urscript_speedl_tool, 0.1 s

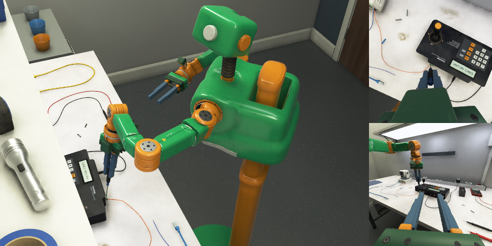R -56 1166 1396, -63 10 -77, -76 9 64, 35. L -195 1218 1079, -15 97 -20, -80 0 60, 12. Camera 1353, 3 68 74, 100 -4 0

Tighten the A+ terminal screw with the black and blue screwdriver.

speedl(in_tool([0.000, 0.000, 0.000, 0.00, 0.00, 0.00]), a=5) # right
rq_move(144) # right
speedl(in_tool([0.002, -0.013, 0.000, 0.00, -0.03, -1.89]), a=5) # left
rq_move(255) # left
